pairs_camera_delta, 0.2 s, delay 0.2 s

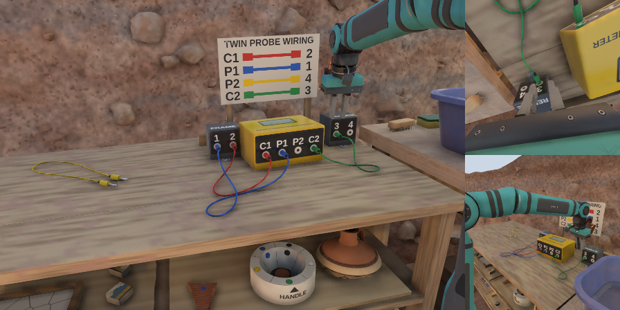R 328 -128 966, 4 87 49, -100 6 -3, 23. Camera 355, -5 -94 -35

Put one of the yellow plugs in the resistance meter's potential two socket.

position x=-81 y=-13 z=-59 rotation rx=+0.7 ry=+16.7 rz=+6.0
